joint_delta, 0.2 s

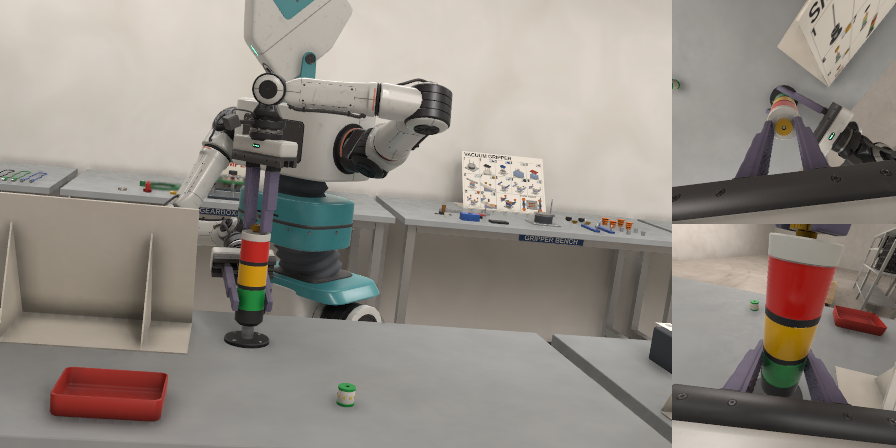R joints 37 0 -77 93 -1 -39 41, 424 279 84, 50 80 -34, 84 -54 0, 54. L joints 129 54 -116 110 -68 89 54, 412 262 236, 0 0 -100, 6 -100 0, 33. Torso joints 351. Base. Camera 1518 1425 514, -74 -65 -16, -67 74 11

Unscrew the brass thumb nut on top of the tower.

R500500500499500501500490 L473507534500488515213500 B500500500
